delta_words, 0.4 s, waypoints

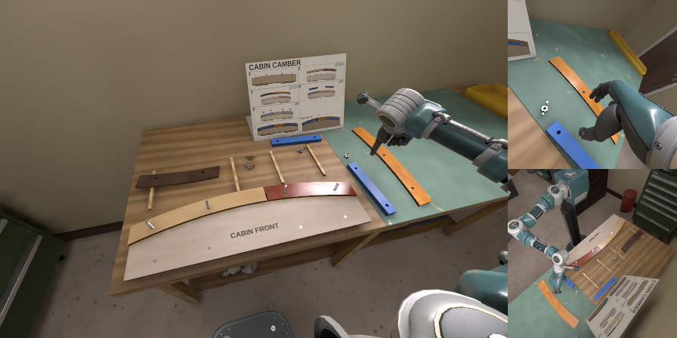R 422 449 476, 3 100 3, 82 -4 57, 65, tips 15 7 124, 23 87 126, 6 87 126, -10 40 66, -22 39 59. Base. Head -13 50. Camera 569, 0 76 65, 100 0 0

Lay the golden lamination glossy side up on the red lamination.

R right 89 down 32 away 44 tipnear 1 cw 20 tipleft 2t500499500i500500500m500500500r500500500l500500500 B500500500
